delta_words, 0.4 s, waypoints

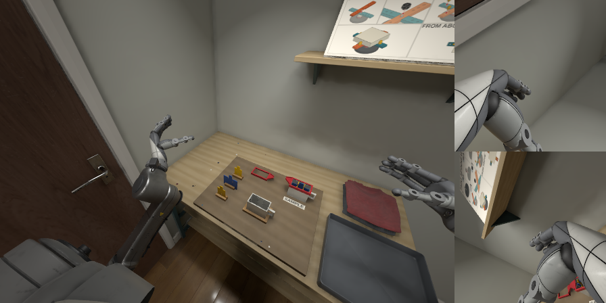R 405 271 256, -82 -12 56, 55 7 83, 104, tips 9 -10 133, 25 112 135, 7 113 135, -11 113 131. L -179 282 501, 63 -16 76, 77 29 -57, 104, tips 9 10 133, 25 -112 135, 7 -113 135, -11 -113 131. Base. Camera 1472, 0 62 79, 100 0 0

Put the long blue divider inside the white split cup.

R away 1 tipaway 0 L away 1 tipaway 0 close 7i497500500m499525496r499517501 B500500500
